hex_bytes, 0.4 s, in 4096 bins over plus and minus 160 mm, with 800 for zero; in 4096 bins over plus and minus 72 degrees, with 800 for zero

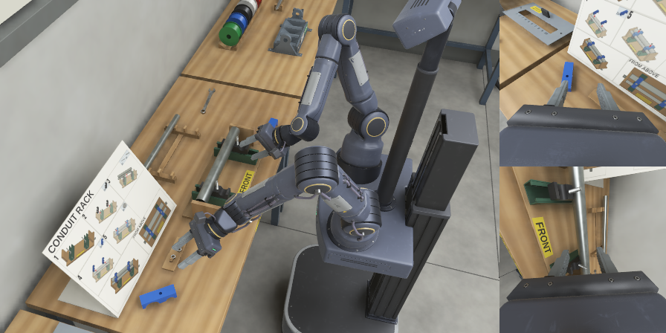R 13 1077 1096, -74 64 22, -61 -77 18, 53. L -183 1136 728, -76 58 -30, -36 1 93, 56. Base. Camera 1245, 1 73 69, 100 -1 0

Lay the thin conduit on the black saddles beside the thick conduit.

5DF9D2871800800800856813630A2580C81E7E37E7800800800
